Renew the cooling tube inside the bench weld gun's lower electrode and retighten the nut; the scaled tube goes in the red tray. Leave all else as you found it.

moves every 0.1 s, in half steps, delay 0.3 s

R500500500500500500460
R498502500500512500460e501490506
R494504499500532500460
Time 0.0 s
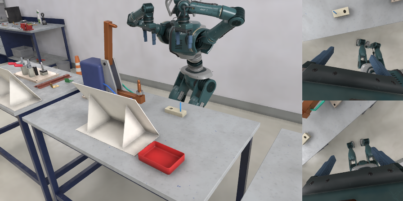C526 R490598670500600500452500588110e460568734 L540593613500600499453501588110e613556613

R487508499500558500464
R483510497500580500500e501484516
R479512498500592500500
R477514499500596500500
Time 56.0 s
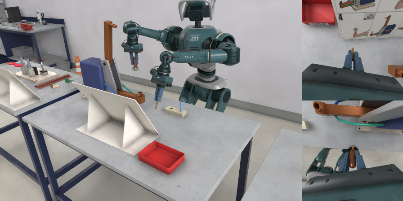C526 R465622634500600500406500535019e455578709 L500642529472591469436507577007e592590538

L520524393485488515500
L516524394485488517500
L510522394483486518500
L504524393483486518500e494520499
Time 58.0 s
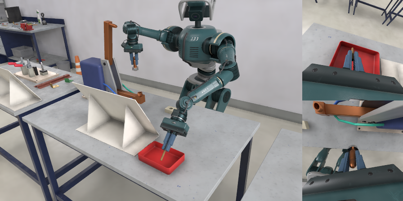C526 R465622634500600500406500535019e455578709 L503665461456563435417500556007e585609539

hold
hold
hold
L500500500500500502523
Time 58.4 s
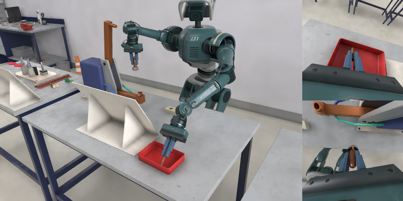C526 R465622634500600500406500535019e455578709 L502669460456562435417501556007e583612540

hold
L500500500500500500500
hold
hold
hold
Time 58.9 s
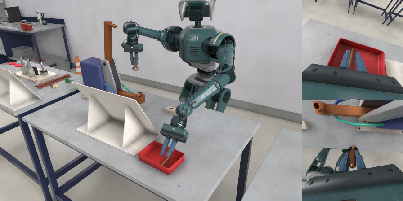C526 R465622634500600500406500535019e455578709 L502669460456562435417500556027e583612540

hold
hold
L500476502
L501452504e512468491
L506438519503502497500
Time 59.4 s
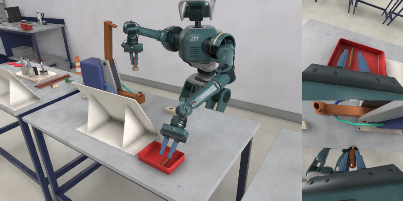C526 R465622634500600500406500535019e455578709 L502669460456562435417500556030e583612540

L509442543509504492500
L518462574516506486500
L523484599519508484500
L528494611521510481500
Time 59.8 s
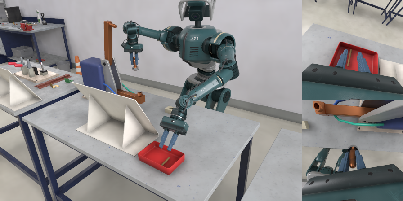C526 R465622634500600500406500535019e455578709 L503658464457565437418501557030e589604538

L528494615522510479500
Re500500502 L528494615522510479500e533474501
L528494615523510481500
L528494615524510480500
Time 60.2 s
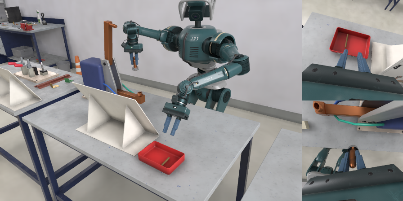C526 R465622634500600500406500535019e455578709 L509655487463578450422503562030e600599537

L528494615524510479500
L528492615522510479500
L528492615523510481500e502486502
L530490614523510481500e502484502
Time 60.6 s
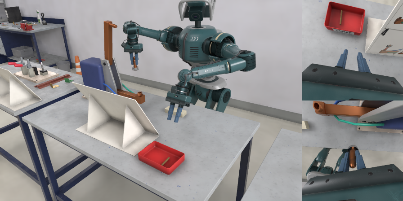C526 R465622634500600500406500535019e455578709 L516653511472590465427504568030e606595538

L530492614522510479500e496484501
L530490614522510479500
L528492615524510479500
L528496615524510479500
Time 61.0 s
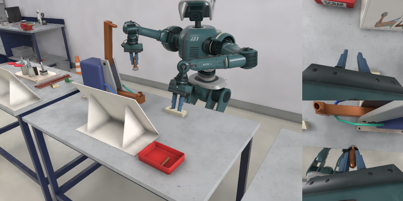C526 R465622634500600500406500535019e455578709 L523651535483597481433503574030e606592538

L528506604522508479500
L519524570516506486500
L510540537
L503532514
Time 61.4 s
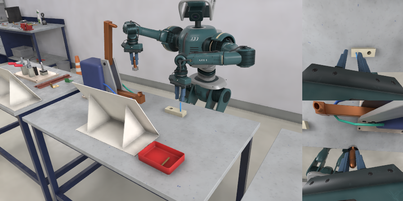C526 R465622634500600500406500535019e455578709 L529650558498600497438501578030e603591538

hold
hold
hold
L498516500
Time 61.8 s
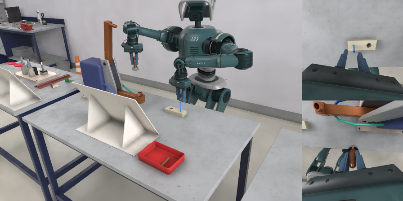C526 R465622634500600500406500535019e455578709 L530656563500600500439500579030e601593538

L496532501e492504500
L494538501
L494536499
L498536500
L500528500
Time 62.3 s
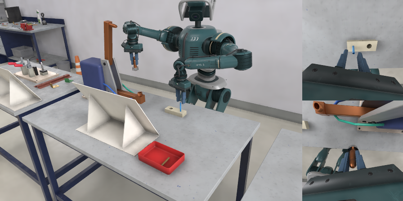C526 R465623634500600500406500535019e455578709 L530660563500600500439500579030e600594538

L500516500
hold
hold
hold
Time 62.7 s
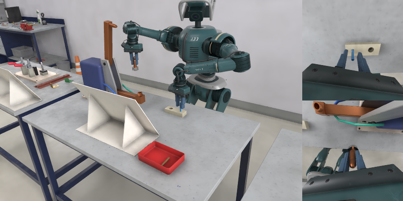C526 R465622634500600500406500535019e455578709 L529667563500600500439500579030e598597537

L500498500500500500470
hold
hold
hold
hold
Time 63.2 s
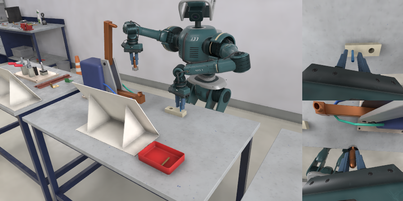C526 R465622634500600500406500535019e455578709 L529667563500600500439500579024e599597537

hold
L500490500
L500470500
L500452500
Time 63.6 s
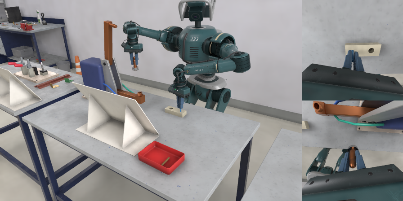C526 R465622634500600500406500535019e455578709 L529667563500600500439500579007e598597537

L500442500
L487440505
L466446513500504500500
L441456523500508500500e436470507
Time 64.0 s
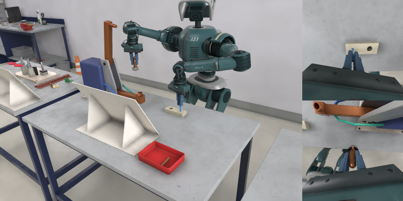C526 R465622634500600500406500535019e455578709 L529660563500600500439500579007e600594538

L421462531500510500500
L409464534500510500500
L406466536500510500500
L406468536500510502500
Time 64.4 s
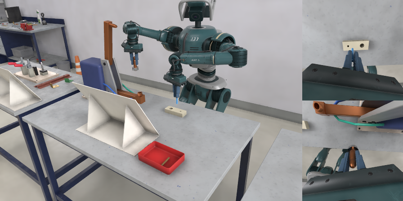C526 R465623634500600500406500535019e455578709 L520649566500600500442500582007e587588539

L407468536500512502500
L407466534498512502500
L407466534498510500500e415478553
L411468533500510500500
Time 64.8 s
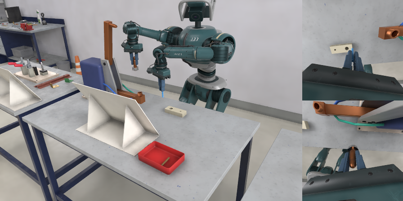C526 R465622634500600500406500535019e455578709 L500642574500600501448500586007e567585546

L413472533500510502500
L430490525500508502500
L458514515498504502500
L481522506498502502500
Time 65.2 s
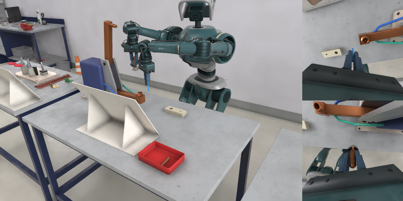C526 R465622634500600500406500535019e455578709 L480635582501600500456500590007e549582559

R502498500
hold
hold
hold
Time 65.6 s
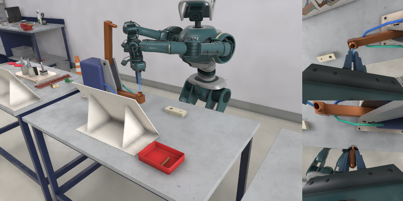C526 R465622634500600500406500535019e455578709 L472637585500600500458500591007e544584563

L500502500
L500508500
L500512500
L500510500
L500510500
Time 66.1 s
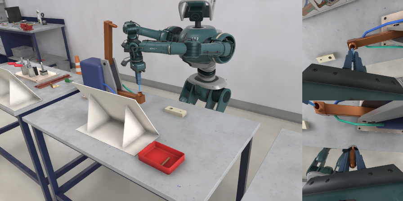C526 R465623634500600500406500535019e455578709 L472637585500600500458500591007e544584563

L502510500
L502512500
L500512500
L500510500
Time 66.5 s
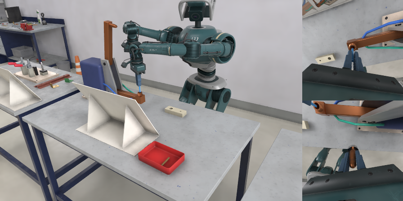C526 R465623634500600500406500535019e455578709 L472639585500600500458500591007e544586563

L500510500
L500510500
L500510500
L500510500
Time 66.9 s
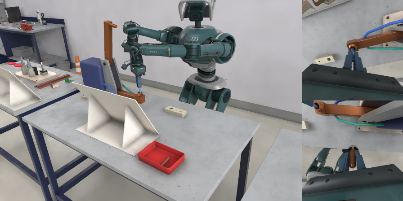C526 R465623634500600500406500535019e455578709 L472642585500600500458500591007e544587562

L500510500
L500510500
L500512500
L502514500
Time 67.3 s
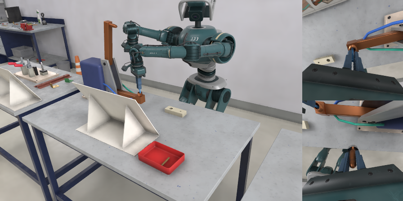C526 R465623634500600500406500535019e455578709 L472644585500600500458500591007e544588562

L502516500
L502512500
L502510500
L502508500
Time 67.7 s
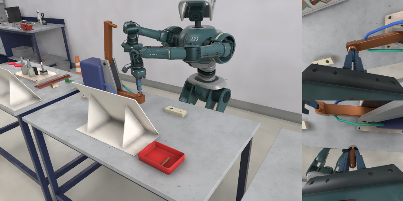C526 R465623634500600500406500535019e455578709 L472646585499600500459499591007e544589562

hold
hold
L500500500500500500500
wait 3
L500500500500500500523
hold
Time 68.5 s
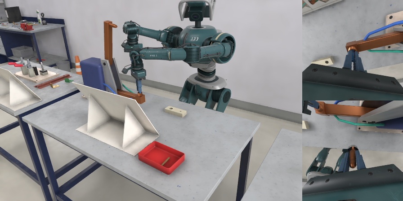C526 R465623634500600500406500535019e455578709 L472647585499600500459500591007e544590562

hold
hold
hold
hold
L500494500
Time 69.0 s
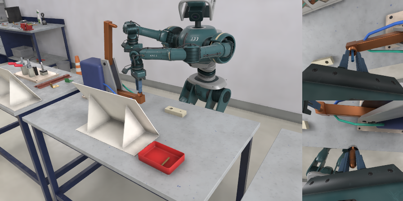C526 R465623634500600500406500535019e455578709 L472647585499600500459500591030e544590562

L502478500500500498500
L502460502
L502446502
L511444504
